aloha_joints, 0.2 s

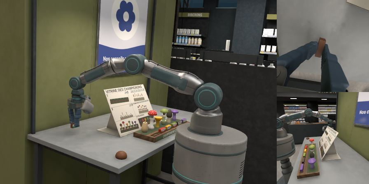R joints -6 67 50 0 62 -75, 771 81 61, 0 0 -100, -99 15 0, 16. Torso joints 263. Base. Camera -286 1398 569, 44 -88 -17, -89 -46 7
[-0.108, 1.172, 0.877, 0.004, 1.088, -1.311, 0.18, 0.263, 0.000, 0.000, 0.000]

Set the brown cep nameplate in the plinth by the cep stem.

[-0.108, 1.108, 0.906, 0.004, 1.120, -1.311, 0.09, 0.263, 0.000, 0.000, 0.000]
